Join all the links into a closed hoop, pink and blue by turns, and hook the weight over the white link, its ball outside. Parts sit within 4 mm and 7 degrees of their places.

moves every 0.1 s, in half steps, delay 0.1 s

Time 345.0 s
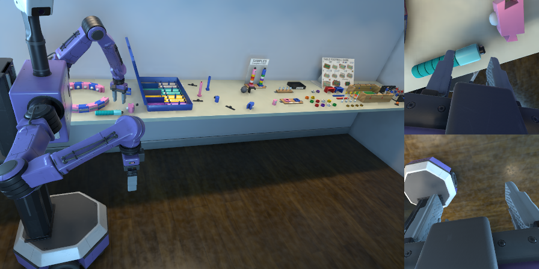C534 R463674422500600500533500406094e393647384 L402714622499600501598501483049e385592573

L601498395498466498500e494494467
L583498417498474498500e496498481
L555496448e497498494
L529496473
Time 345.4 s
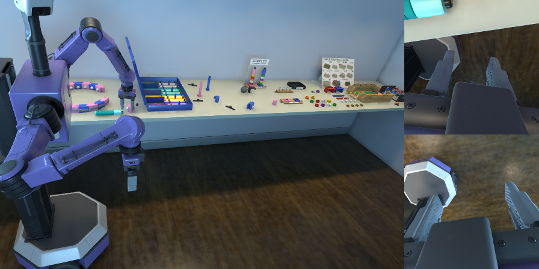C534 R463675422500600500533500406094e393647384 L418714606499600501600501502049e385591568

L511498491
hold
hold
hold
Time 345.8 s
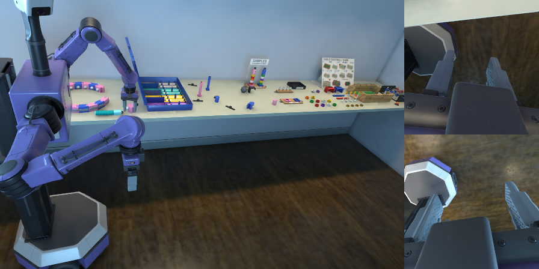C534 R463674422500600500533500406094e393647384 L420713604500600500600500503049e385591568

hold
Le494494519
Le490490529
hold
hold
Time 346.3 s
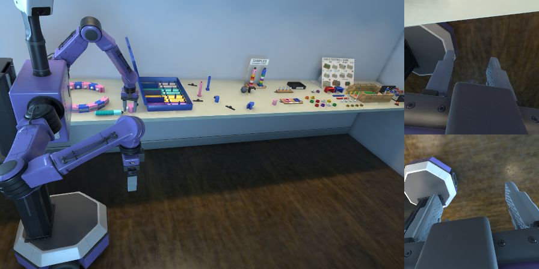C534 R463674422500600500533500406094e393646384 L420713604500600500600500503049e384590572

hold
hold
hold
L500500502500498500500 B503500500
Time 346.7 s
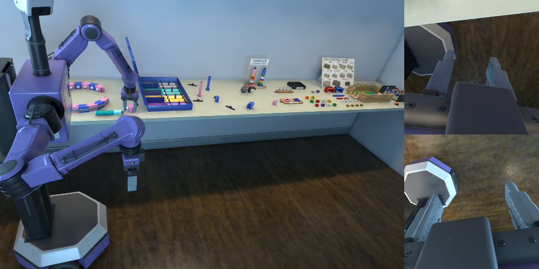C534 R463674422500600500533500406094e393646384 L420713604500600500600500503049e384590572

B509500500
B516500500
L504502500 B523500500
B529500499
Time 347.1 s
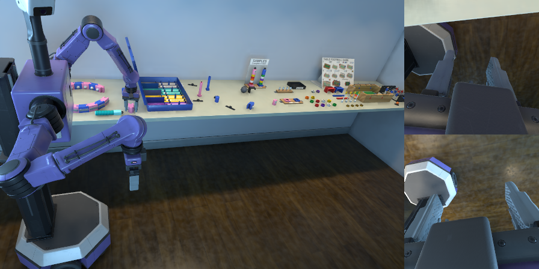C534 R466674424500600500533500406094e399646386 L424713605500600500600500504049e389590574

B535500499
B541500499
B547500499
B552500499
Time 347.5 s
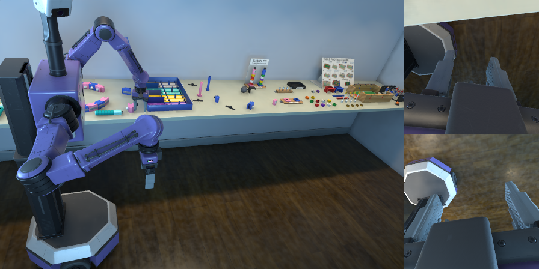C534 R481674428500600500533500406094e414646391 L439713610500600500600500503049e405590579

B556500499
B560500499
B564500499
B568500498
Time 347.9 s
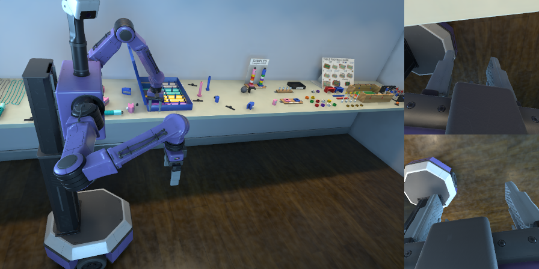C534 R504674436500600500533500405094e438646399 L462713618500600500600500503049e429590588

B571500498
B573500498
B574500499
B575500499
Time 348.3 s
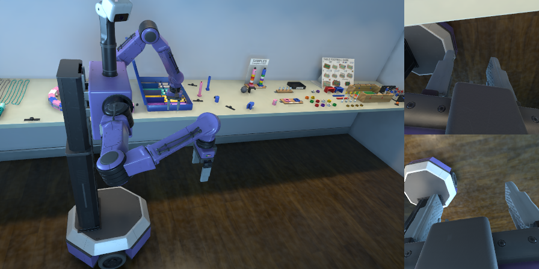C534 R532674445500600500532500405094e466646409 L491713627500600500600500503049e458590597

B575500498
B575500498
B575500498
B573500499
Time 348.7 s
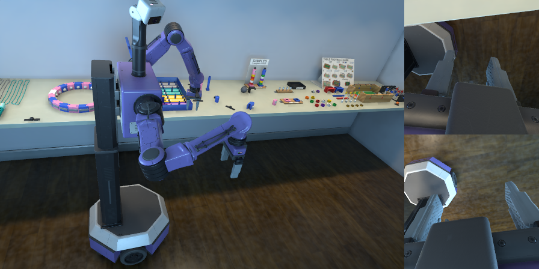C534 R562674455500600500532500405094e496646419 L522713637500600500600500502049e489590607

B571500499
B568500499
B565500498
B561500498
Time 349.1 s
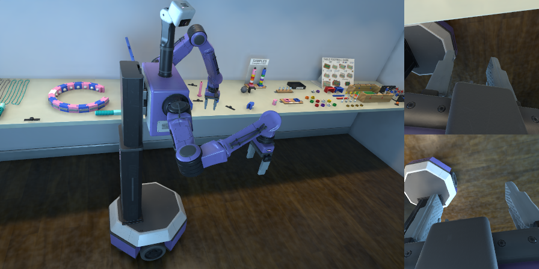C534 R590674464500600500531500405094e523646428 L551713646500600500600500502049e517590616

B557500499
B553500499
B548500499
B542500499
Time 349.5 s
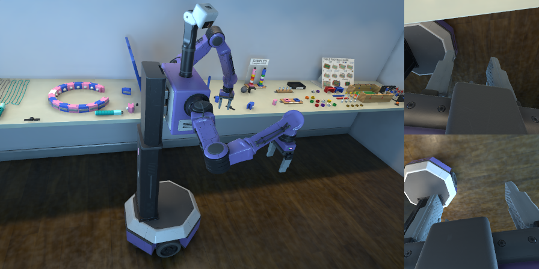C534 R612675471500600500531500405094e544646435 L573713653500600500600500502049e538590623

B536500499
B530500499
B523500500
B517500500
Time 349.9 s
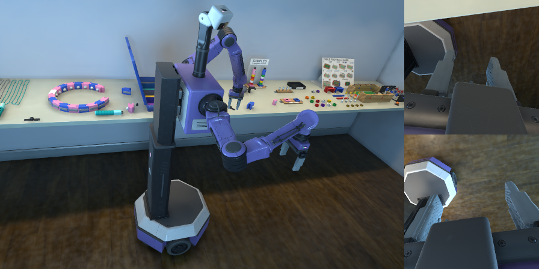C534 R626675475500600500531500405094e556646439 L588713658500600500600500501049e551590627

B510500500
hold
hold
L500498504500502500500
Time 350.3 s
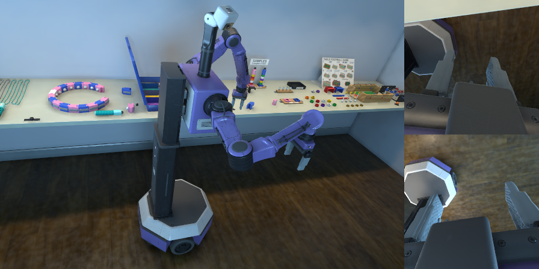C534 R629675476500600500531500405094e558646439 L591713659500600500600500501049e554590628

L521500527500510500500
L546502556500520500500
L573502592500530500500
L592500618500540500500
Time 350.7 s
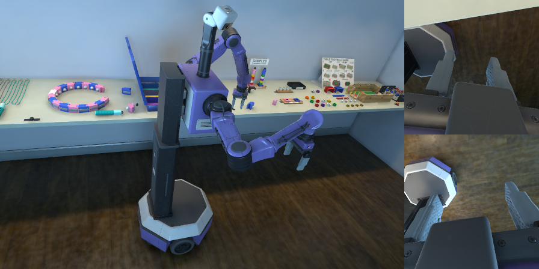C534 R629674476500600500531500405094e558646439 L595713664500600500600500495049e556593633

L605500634500546500500
L608500640500550500500
L610502642500550498500
L606500640502548498500
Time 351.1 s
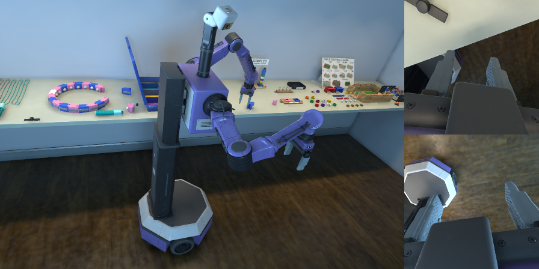C534 R629674476500600500531500405094e558646439 L612713685499600499595500469049e563605649

L592500624502542498500
L573500599502532498500
L547500562502520498500
hold
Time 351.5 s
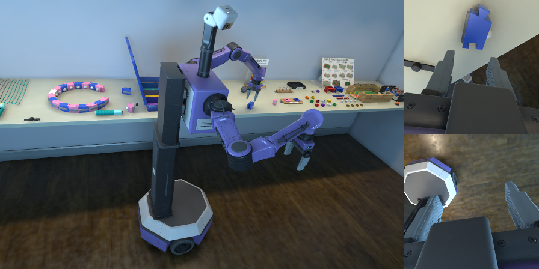C534 R629674476500600500531500405094e558646439 L626714704499600499586500448049e566622661

hold
hold
hold
hold
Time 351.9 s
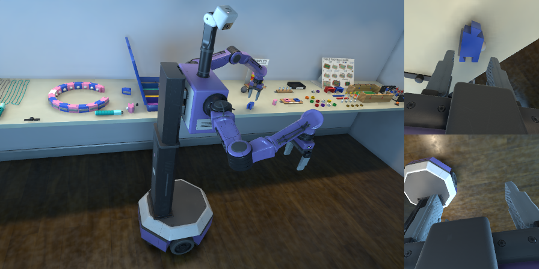C534 R629674476500600500531500405094e558646439 L628714707500600500584500446049e567623662

hold
L500526500500502500500
L498550498
L496570500
R500500500 L498568500
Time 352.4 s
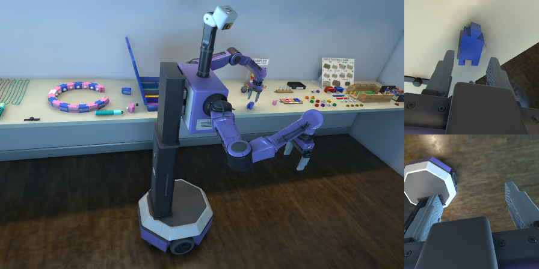C534 R629674476500600500531500405094e558646439 L628720706500600500584500445049e568627663

R500500500 L498548502
hold
L498508500
hold
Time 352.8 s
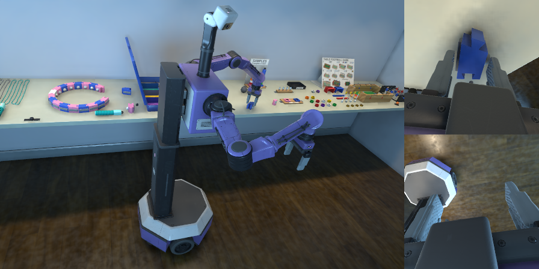C534 R629674476500600500531500405094e558646439 L628726707500600500584500446049e568631663

hold
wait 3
L502498500
hold
L502500500
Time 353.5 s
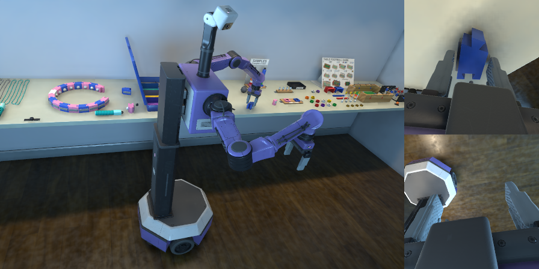C534 R629674476500600500531500405094e558646439 L628726706500600500584500445049e568631663

hold
hold
L500500500500500500460
L500500500500500500460
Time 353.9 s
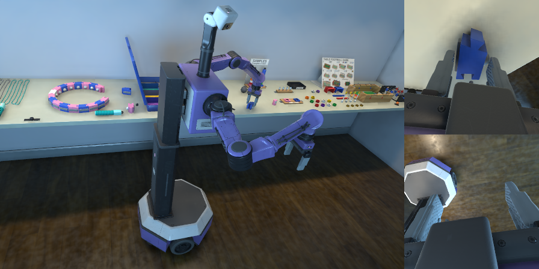C534 R629674476500600500531500405094e558646439 L628726706500600500584500445041e568631663

L500500500500500500460
hold
L500482500
L500452500
L494422483500492500500
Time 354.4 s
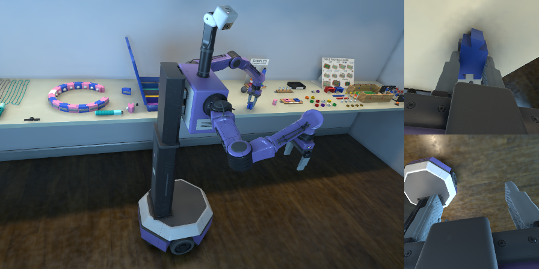C534 R629674476500600500531500405094e558646439 L628725706500600500584500445034e568629663

L480406453500480500500
L460416415500464500500
L444440378500450500500e480376403
L433466357498440502500e478390386
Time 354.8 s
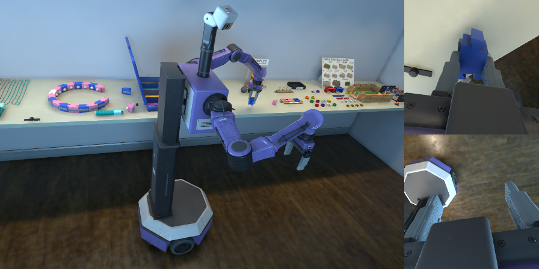C534 R629674476500600500531500405094e558646439 L625711698501600500590499456034e565611654

L426480348498434502500
L431486359498438502500
L440490380500446502500
L456494414500462502500e475464439
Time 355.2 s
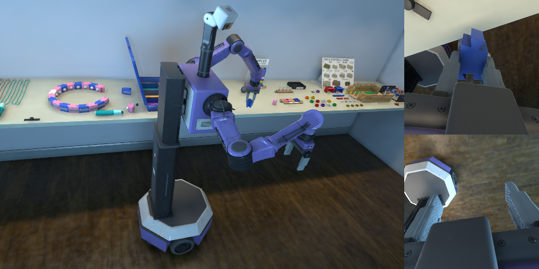C534 R629675476500600500531500405094e558646439 L614707674501600500599499490034e561597635

hold
L488500480
hold
hold
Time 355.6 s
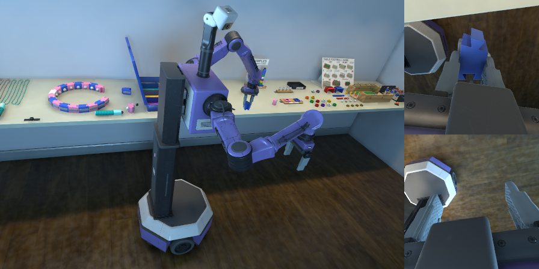C534 R629675476500600500531500405094e558646439 L610707666500600500600500502034e559595631

L500500498
hold
L500500500 B498500499
B492500499
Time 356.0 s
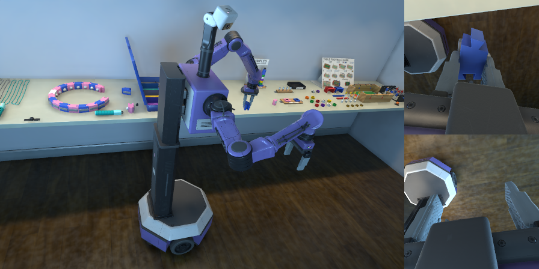C534 R629674476500600500531500405094e558646439 L610707666500600500600500502034e559595631

B485500500
B478500500
B472500500
B466500500
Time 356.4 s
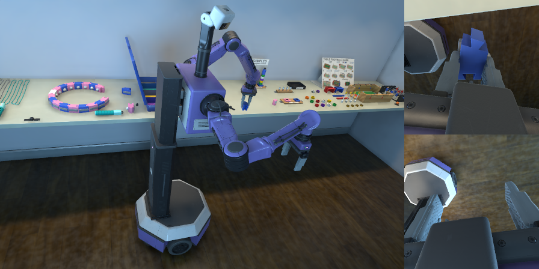C534 R622675474500600500531500405094e550646437 L603707664500600500600500502034e551595628

B460500500
B455500500
B450500500
B445500500
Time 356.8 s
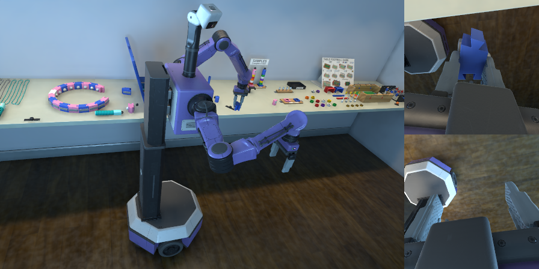C534 R606675469500600500531500405094e532646431 L587707658500600500600500502034e533595623

B440500500
B437500500
B434500500
B431500500
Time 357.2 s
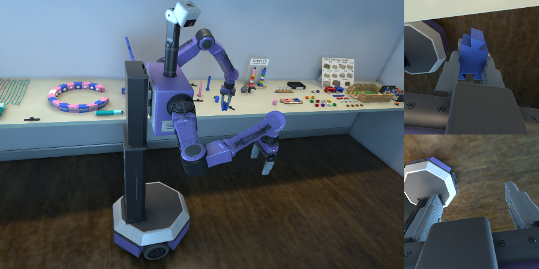C534 R581675461500600500531500405094e507646423 L562707650500600500600500502034e508595615

B428500500
B426500500
B425500500
B424500500
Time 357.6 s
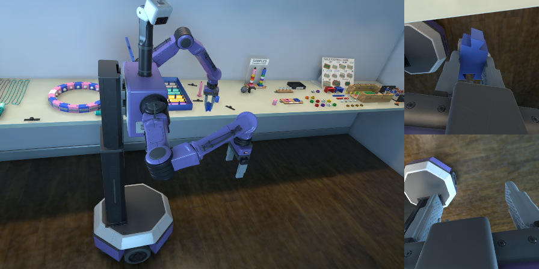C534 R552674451500600500531500405094e478646413 L533707641500600500600500502034e478595605

B424500500
B424500500
B425500500
B427500499
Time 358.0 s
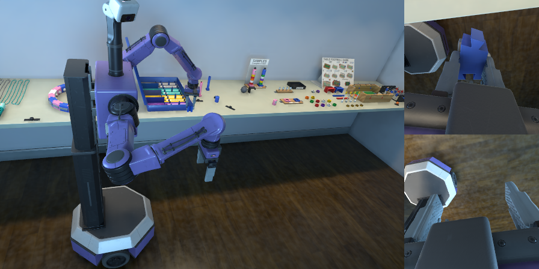C534 R522674441500600500531500405094e447646403 L503707631500600500600500502034e448595595

B429500499
B432500500
B435500500
B438500500
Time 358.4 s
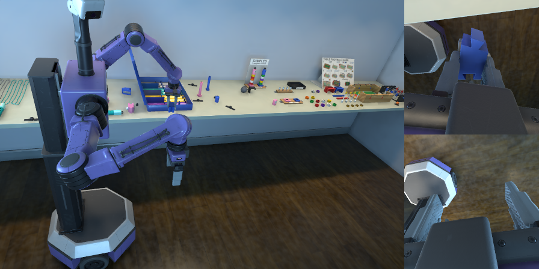C534 R493674432500600500531500405094e420646395 L474707622500600500600500502034e420595586

B442500500
B447500500
B452500500
B457500500
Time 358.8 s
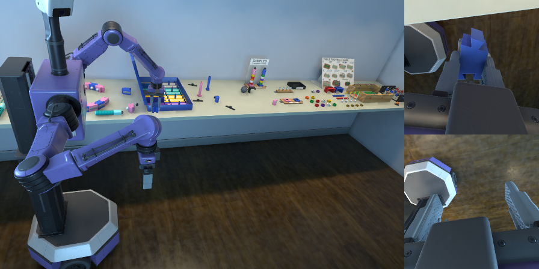C534 R470674425500600500531500405094e398646387 L452707615500600500600500502034e399595579

B462500500
B468500500
B474500500
B480500500
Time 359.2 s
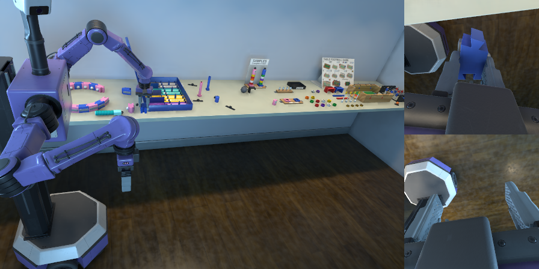C534 R456674420500600500531500405094e384646383 L437706610500600500600500502034e385595575

B487500500
B493500500
hold
hold
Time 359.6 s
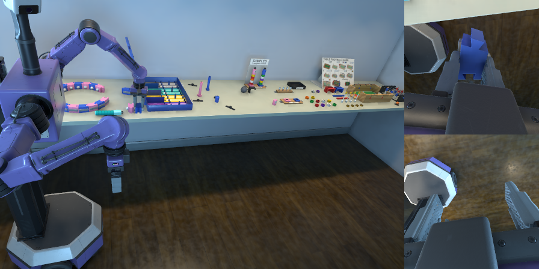C534 R451674419500600500531500405094e381646382 L432707608500600500600500502034e381595574

hold
hold
hold
B498500500
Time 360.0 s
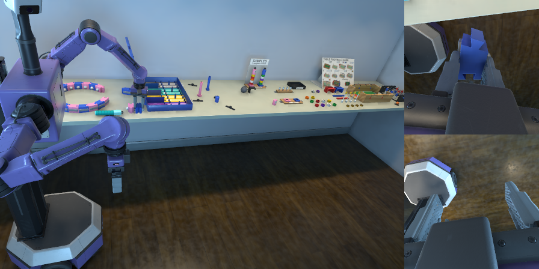C534 R451674419500600500531500405094e381646382 L433707609500600500600500502034e382595574

B489500501
B475500503
B465500505
B465500505
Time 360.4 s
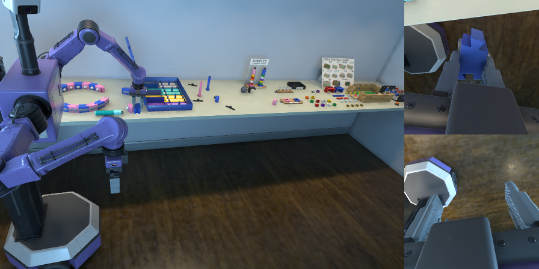C534 R447675418499600500531500405094e373646380 L427708607499600500600501502034e373595572

B475500503
hold
hold
hold
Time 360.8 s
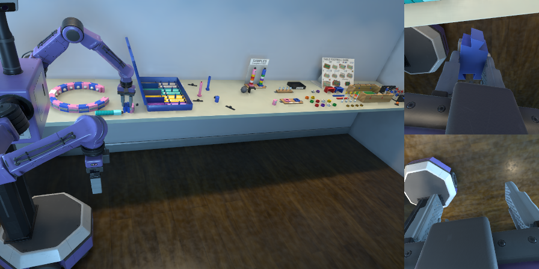C534 R437674415501600500532500405094e368646378 L416706605501600500600499503034e366595570

hold
hold
hold
hold
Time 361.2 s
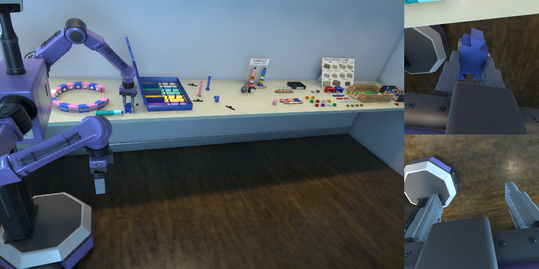C534 R438674415500600500532500405094e368646378 L417706605500600500600500503034e367595570

hold
hold
hold
hold
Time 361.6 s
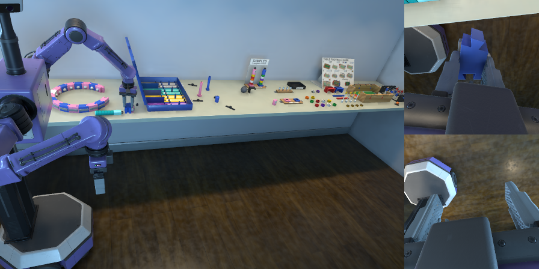C534 R438675416500600500532500405094e368646378 L417707605500600500600500503034e367595570

hold
hold
L477500519500518500500
L451500540500538500500
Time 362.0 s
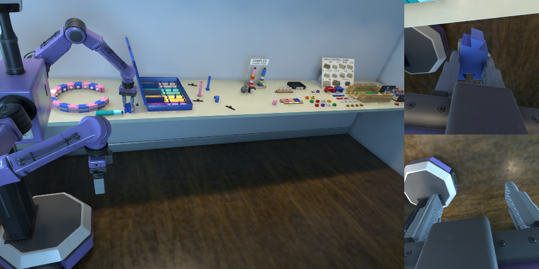C534 R438675415500600500532500405094e368646378 L417707605500600500600500503034e366595570

L419498571500562500500
L400498593500578500500
L392500610500592500500
L391500620500598502500
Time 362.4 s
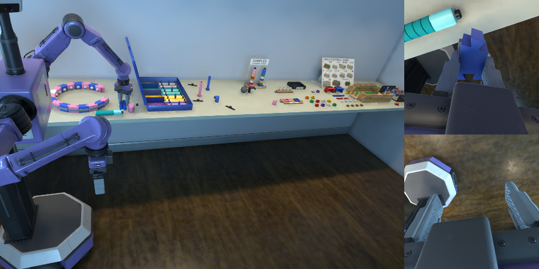C534 R438675415500600500532500405094e368646378 L405706617500600500595500468034e358590583

L394500628500602502500
L399500633502602502500
L405500637502604500500
L408500642502606500500
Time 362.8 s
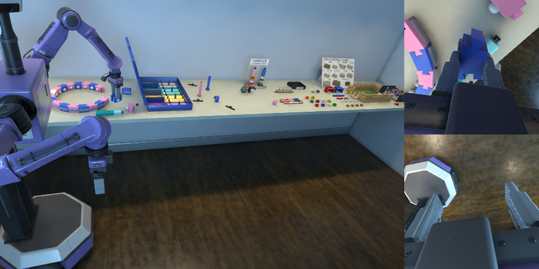C534 R438675415500600500532500405094e368646378 L388707637500600499562499422034e344589602

L410500644502608500500
L412500642502610502500
L415500639502612502500
L418500631502612502500
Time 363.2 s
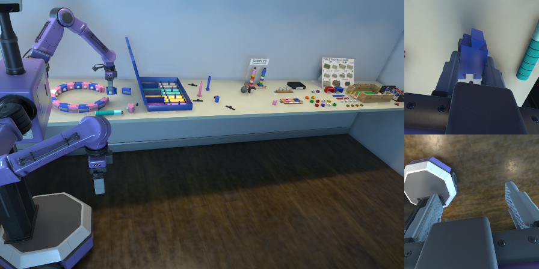C534 R438674416500600500532500405094e368646378 L373707660501600499505499400034e327596618

L421500621502610500500e431552554
L422500607502606500500e459540535
L433498587502592500500e484524518
L448496562502574500500e495514509
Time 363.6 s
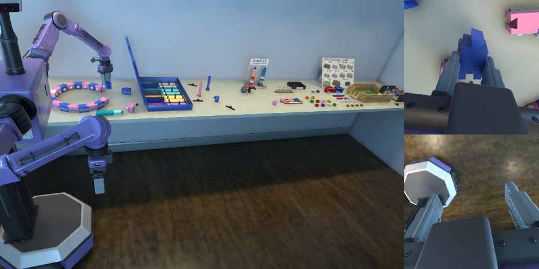C534 R438674416500600500532500405094e368646378 L360707679500600499446499416034e318604626

L469496537502546500500e502506504
L484496518e502502500
Le502500500
hold
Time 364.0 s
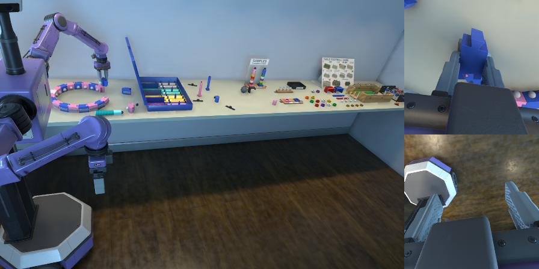C534 R438674416500600500532500405094e368646378 L355707685500600500426500433034e318605627

hold
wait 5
L502524504
L503544508500502500500
L503556508
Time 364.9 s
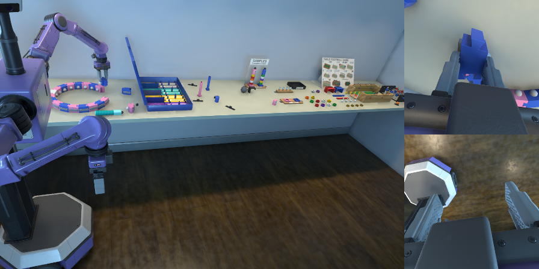C534 R438674415500600500532500405094e368646378 L355708686500600500426500433034e318607628

L503554508
L502550502
L500550500502500500500
L500554500
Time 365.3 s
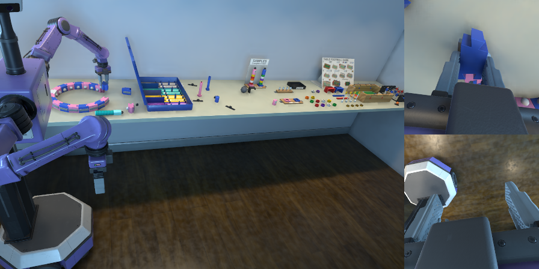C534 R438674416500600500532500405094e368646378 L355717687500600500425500433034e320612631

L498556500
L498542502
hold
L500506500
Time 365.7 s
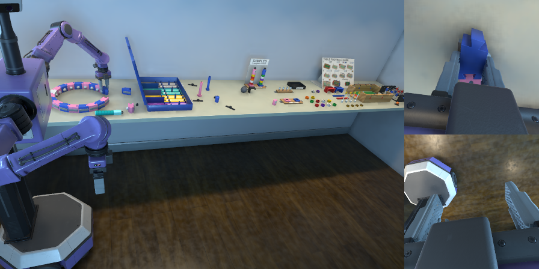C534 R438674416500600500532500405094e368646378 L355726687500600500426500433034e321616633

hold
hold
hold
L500500500500500500515
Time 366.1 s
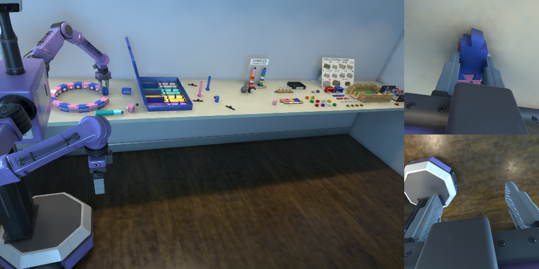C534 R438674415500600500532500405094e368646378 L355726687500600500426500433034e321616633

hold
hold
hold
L502482500
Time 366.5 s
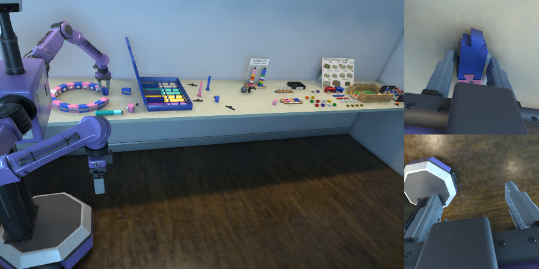C534 R438674415500600500532500405094e368646378 L355726687500600500426500433049e321616633

L502448500500498500500
L519430506500476500500
L548434516500442500500
L578454524500410500500
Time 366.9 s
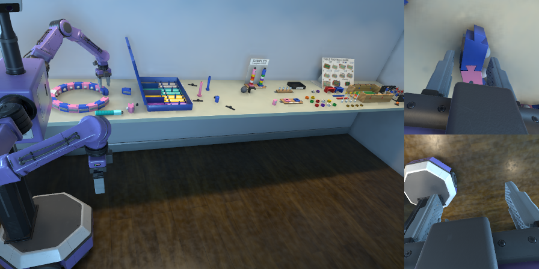C534 R438674415500600500532500405094e368646378 L358717688500600501434500425049e323612630

L597476530500392500500
L595490530498394500500
L582496524500406498500
L558496517500432498500
